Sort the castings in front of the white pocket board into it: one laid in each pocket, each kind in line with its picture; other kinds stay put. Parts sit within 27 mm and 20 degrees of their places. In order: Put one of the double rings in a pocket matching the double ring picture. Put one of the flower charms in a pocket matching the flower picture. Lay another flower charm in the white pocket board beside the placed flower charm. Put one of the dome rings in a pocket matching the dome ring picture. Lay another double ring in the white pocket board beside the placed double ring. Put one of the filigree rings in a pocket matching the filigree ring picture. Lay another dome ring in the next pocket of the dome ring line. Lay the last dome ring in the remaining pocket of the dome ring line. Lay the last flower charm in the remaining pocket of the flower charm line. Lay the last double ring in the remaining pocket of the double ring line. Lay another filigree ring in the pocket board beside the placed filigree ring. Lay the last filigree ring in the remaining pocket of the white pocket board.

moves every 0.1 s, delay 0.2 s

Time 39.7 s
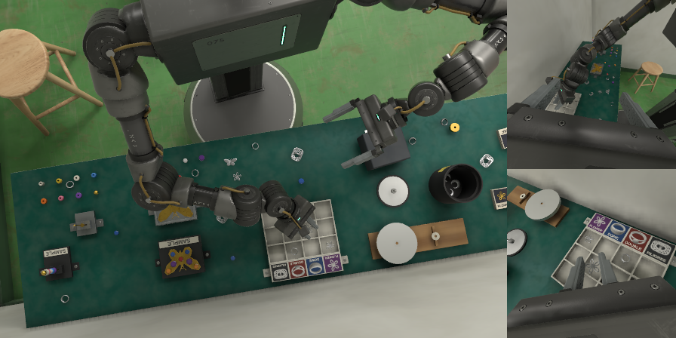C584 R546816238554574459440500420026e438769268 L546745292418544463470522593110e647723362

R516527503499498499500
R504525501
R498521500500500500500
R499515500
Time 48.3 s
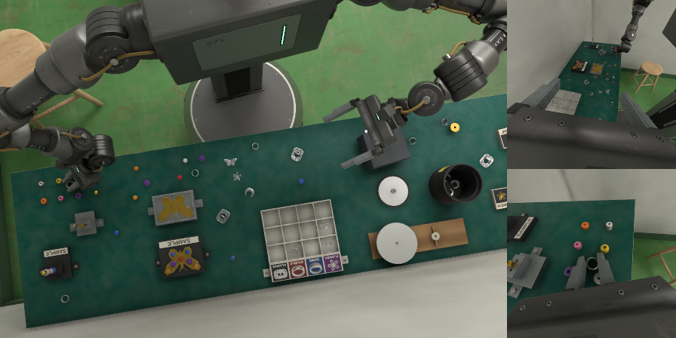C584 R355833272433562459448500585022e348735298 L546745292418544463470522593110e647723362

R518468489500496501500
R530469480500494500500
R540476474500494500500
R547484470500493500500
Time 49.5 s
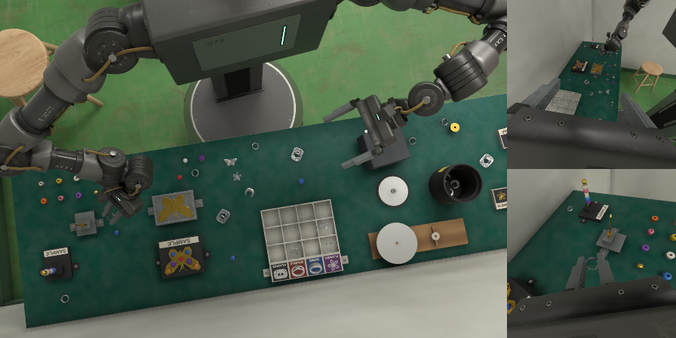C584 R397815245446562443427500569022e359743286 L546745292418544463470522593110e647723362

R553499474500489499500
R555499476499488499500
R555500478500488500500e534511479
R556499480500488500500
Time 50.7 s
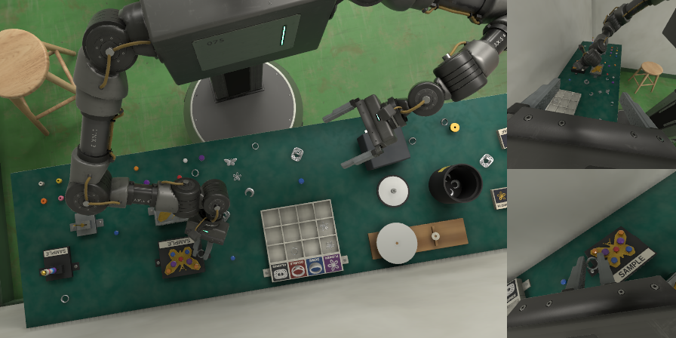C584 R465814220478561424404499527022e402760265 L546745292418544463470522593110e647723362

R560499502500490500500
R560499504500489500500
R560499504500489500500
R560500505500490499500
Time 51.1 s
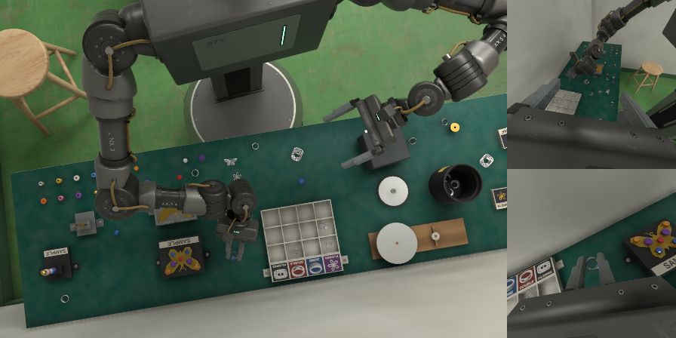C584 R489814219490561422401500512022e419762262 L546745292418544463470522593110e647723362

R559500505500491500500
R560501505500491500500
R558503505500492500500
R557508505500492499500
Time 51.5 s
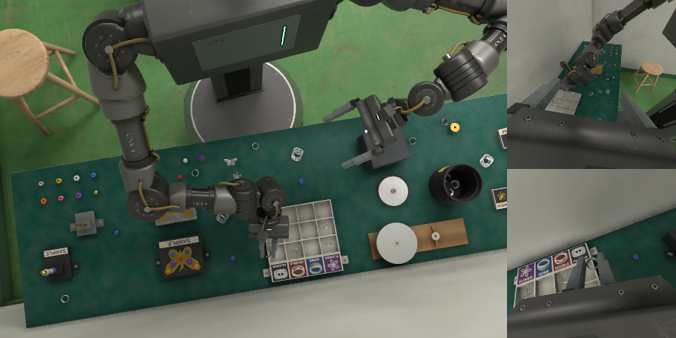C584 R514814221501561421400500498022e438762262 L546745292418544463470522593110e647723362

R554512505500493499500e546499515
R544519504500494500500
R531525504500495500500
R515527502
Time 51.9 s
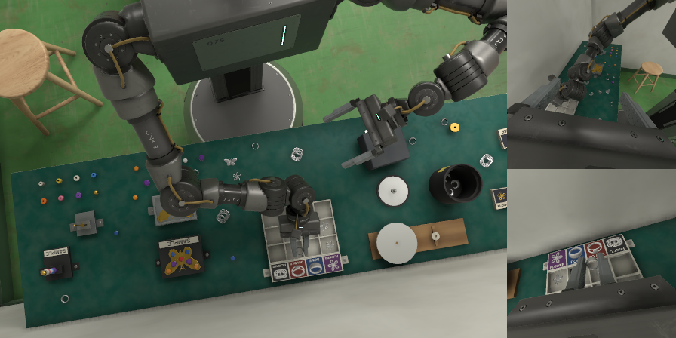C584 R537817222510561421401500488022e458760265 L546745292418544463470522593110e647723362

R504525501
R499521500
R499515500
hold
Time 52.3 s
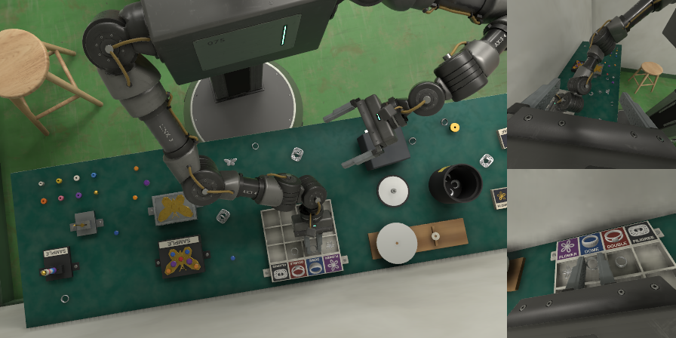C584 R546827223513561422401500483022e468762272 L546745292418544463470522593110e647723362

hold
R500500500
hold
hold
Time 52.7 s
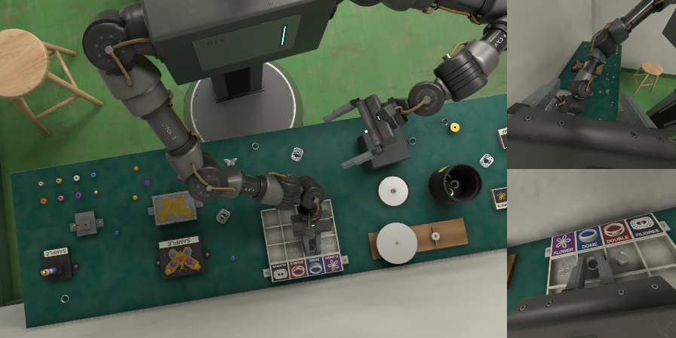C584 R546831223513561422401500483022e469762273 L546745292418544463470522593110e647723362

R499500500500500500510
R499500500500500500506
hold
R500500500
hold
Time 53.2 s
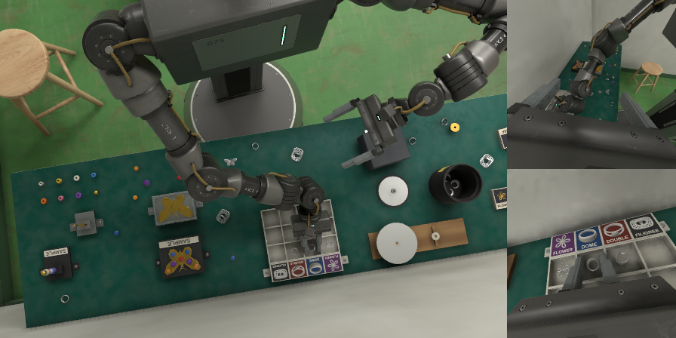C584 R545831223513561422401500483028e469763273 L546745292418544463470522593110e647723362

hold
R500495501
R500487501
R496477499
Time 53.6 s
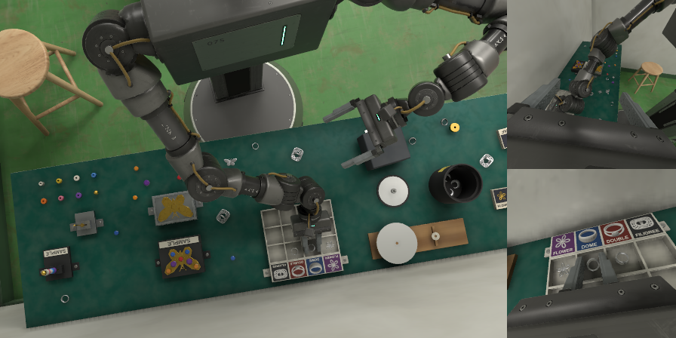C584 R545831223513561422401500483028e469763273 L546745292418544463470522593110e647723362

R489470497500502500500
R477468495500505500500
R461474493500507500500
R447482490500508500500
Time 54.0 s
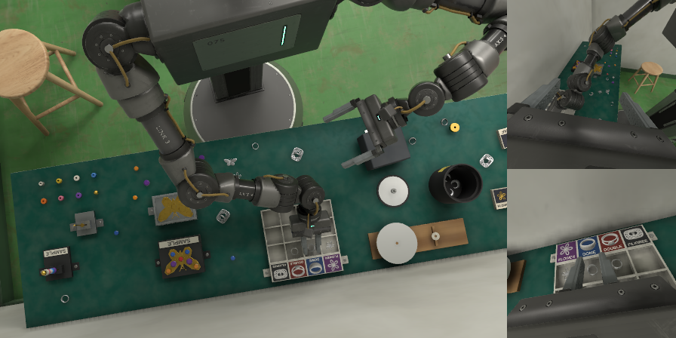C584 R543821223512561422401500485028e465761269 L546745292418544463470522593110e647723362

R441489489499509500500
R439495489499510500500
R439499490499511500500
R438500489500512500500
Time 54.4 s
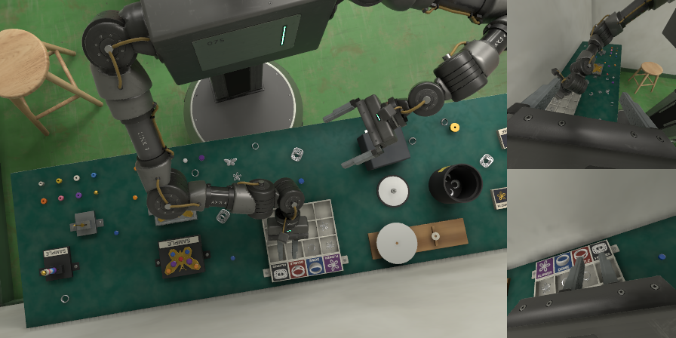C584 R522814219503561421400500496028e447761263 L546745292418544463470522593110e647723362

R437501489499513500500
R438501489499513501500
R439501490499513501500
R438501489500514500500
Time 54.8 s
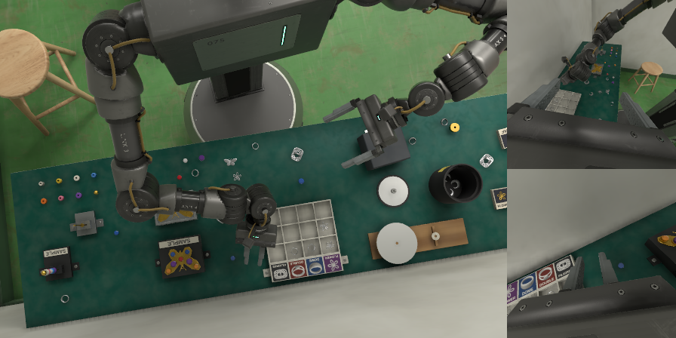C584 R497814215490560421401500513028e429762261 L546745292418544463470522593110e647723362

R438501489499514500500
R438501490499514501500
R439501490499514501500
R440501490500514500500
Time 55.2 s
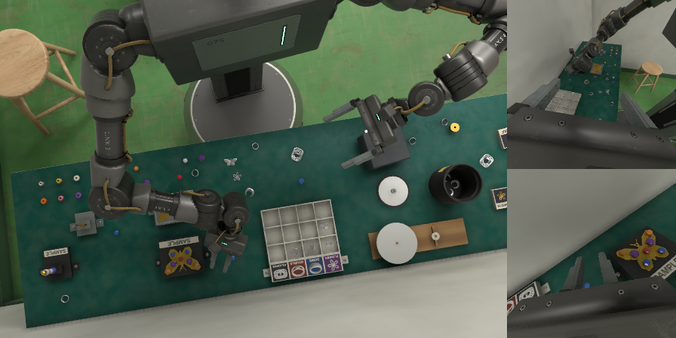C584 R472815211475559424405500531028e413762263 L546745292418544463470522593110e647723362

R440501490499514500500
R438500490499514501500
R438500490499514501500
R439501490500514501500
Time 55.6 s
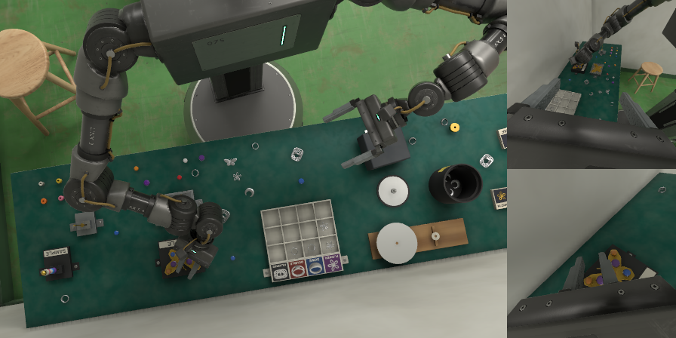C584 R447815207460559429413500549028e399761267 L546745292418544463470522593110e647723362

R439501490499513501500
R441501490499513500500
R440500490499512500500
R440501490500512501500
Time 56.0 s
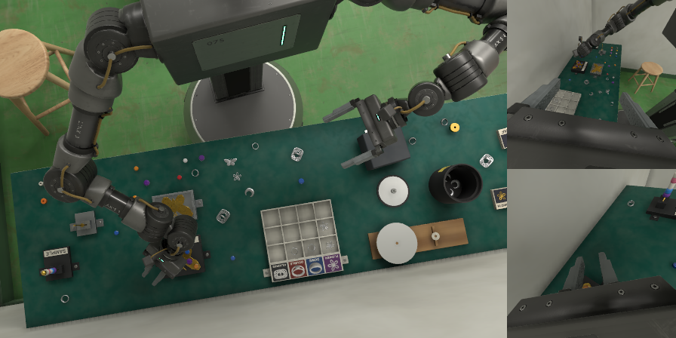C584 R422815203447558438424500565028e388761273 L546745292418544463470522593110e647723362

R440500490500511501500
R441501490500510500500
R441500491499509501500
R442502491499509501500e490500510
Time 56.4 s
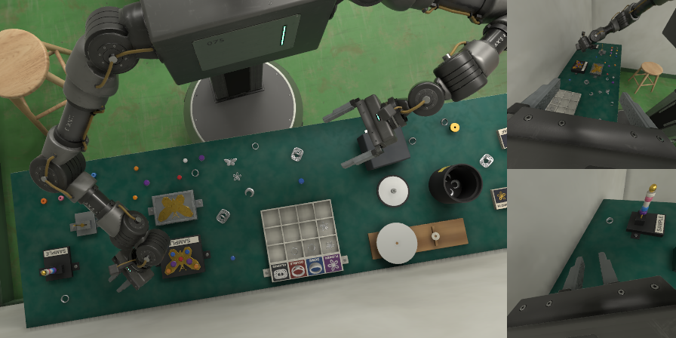C584 R398816199437558447436500577028e380760278 L546745292418544463470522593110e647723362

R448505491499508500500
R460510492500506500500
R473513493500504501500
R487511495
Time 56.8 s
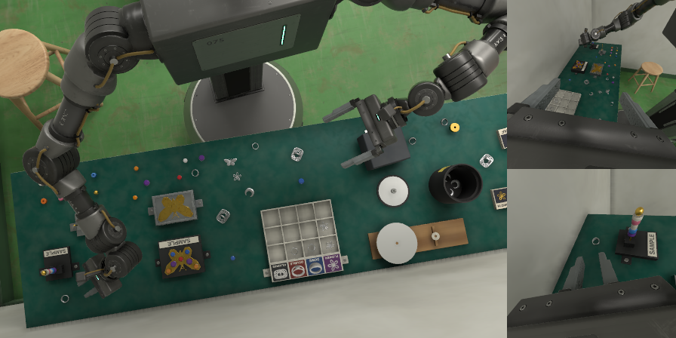C584 R375817195431557455445500584028e376760283 L546745292418544463470522593110e647723362

R496506498
hold
hold
hold
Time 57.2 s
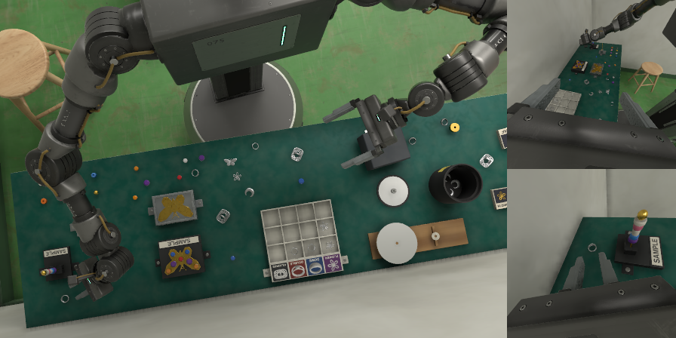C584 R370821193430556457447500585028e377761282 L546745292418544463470522593110e647723362

R493503496500500500511
R485507491
R476513485
R473518482
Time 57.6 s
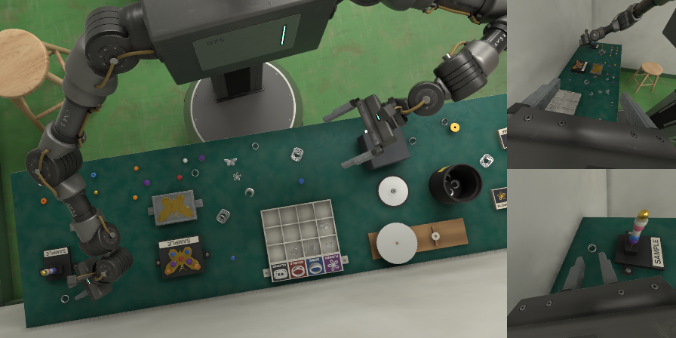C584 R368822192430556457447500585033e377761282 L546745292418544463470522593110e647723362

R475519484
R482518489
R489514493
R494510496
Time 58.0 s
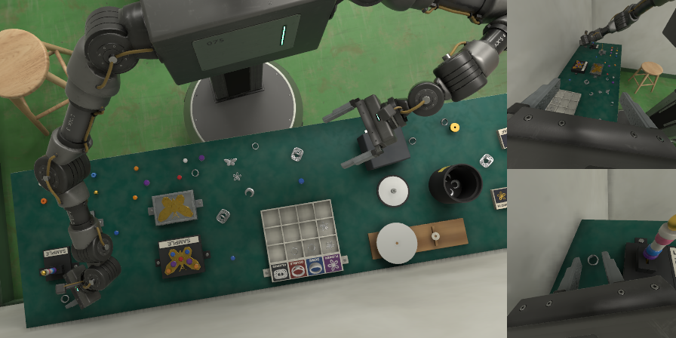C584 R358829186430556457448500585039e382761278 L546745292418544463470522593110e647723362

hold
R499502500
hold
hold
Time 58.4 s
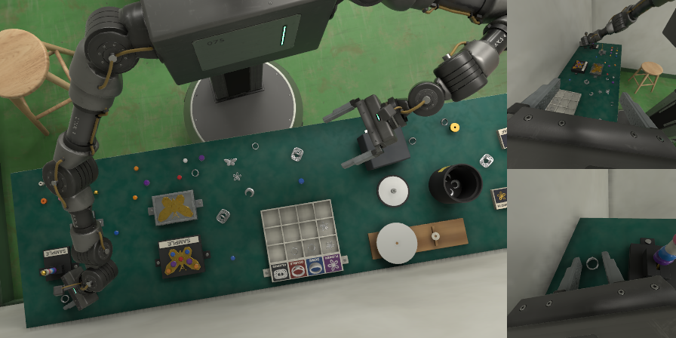C584 R356832184430556457447500585039e387762275 L546745292418544463470522593110e647723362

hold
R500500500500500500478
hold
hold
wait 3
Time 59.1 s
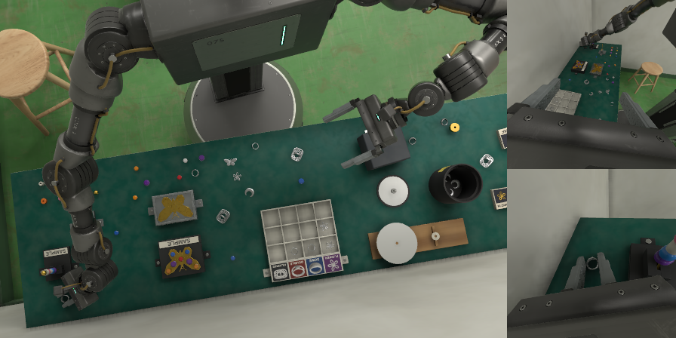C584 R355833184430556457447500585022e387762275 L546745292418544463470522593110e647723362

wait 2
R501491500
R503481501500499500500
R510471503500495500500
R521467507500492500500
R536469511500489500500
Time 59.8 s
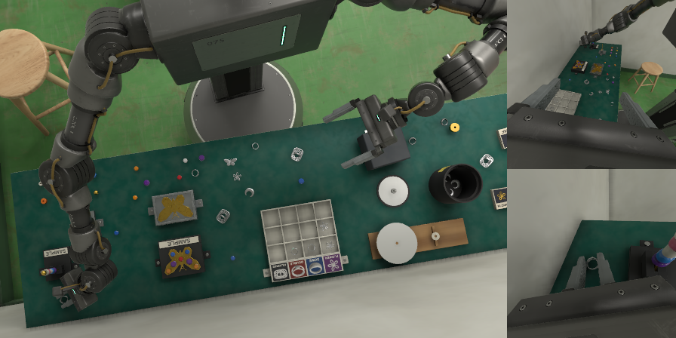C584 R356829184430556456447500585021e384761276 L546745292418544463470522593110e647723362

R549477514500487500500
R556485515500485500500
R558491516500484500500
R559496517500483500500
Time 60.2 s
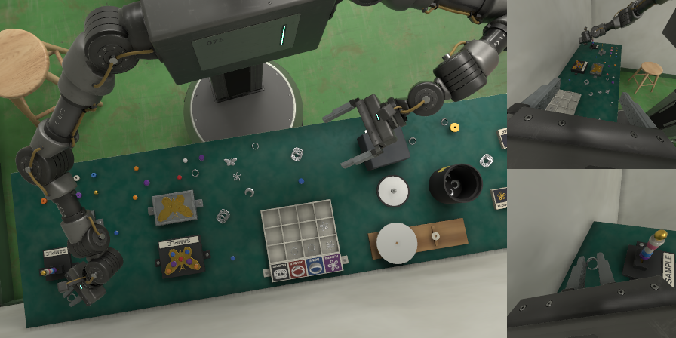C584 R369817188437556447435500576021e372757283 L546745292418544463470522593110e647723362

R560499517500482500500e498494496
R561500516500481500500e501492491
R560501516501480500500e504489486
R559499516500480500500e506485482
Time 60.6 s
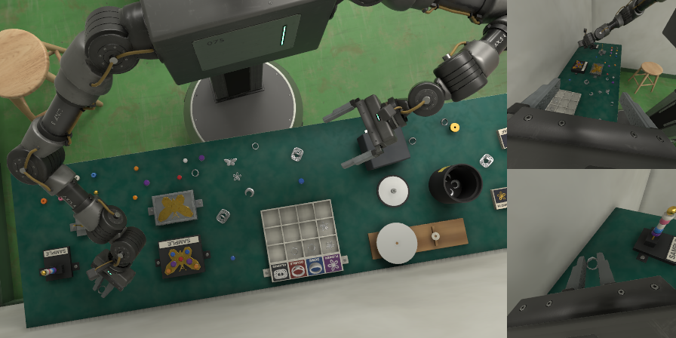C584 R393815195451556433419500559021e369754283 L546745292418544463470522593110e647723362

R559500517500479499500
R557500517500479499500
R556500516500480500500
R555500515500480500500
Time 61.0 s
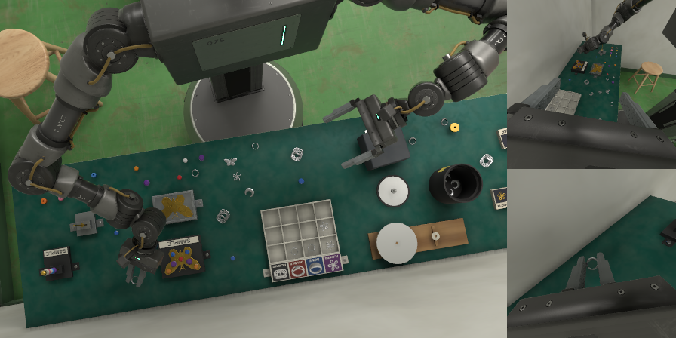C584 R417815202472556422406500534021e372749276 L546745292418544463470522593110e647723362

R555500516500480500500
R555499516500479500500
R555499516500479500500
R555499516500480500500
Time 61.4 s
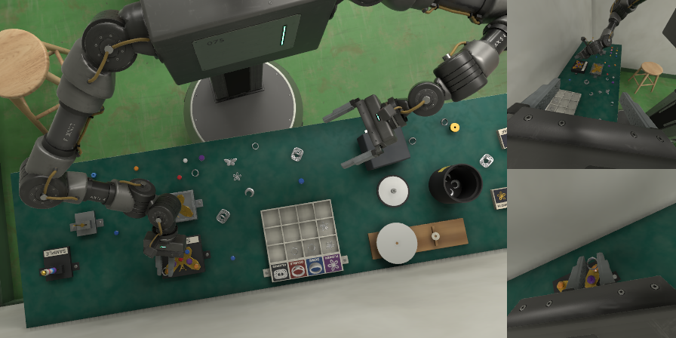C584 R440815208494556418400500507021e379746268 L546745292418544463470522593110e647723362

R555500517500480500500
R555500516500480500500
R557499517501479500500
R559499517501480499500
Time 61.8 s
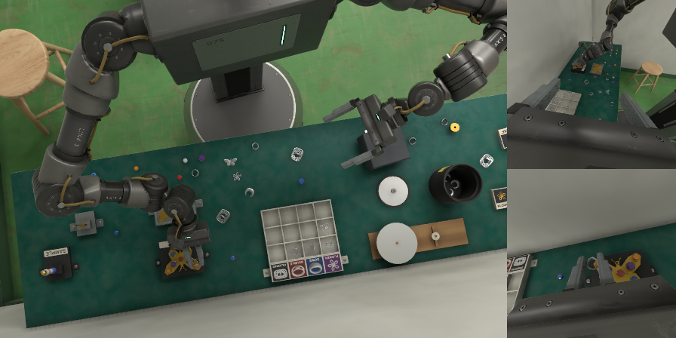C584 R462814215518556419402499478021e387747263 L546745292418544463470522593110e647723362

R560499519501480499500
R559500519500480500500
R560499518500481500500e532500488
R561501518500482500500e537500488
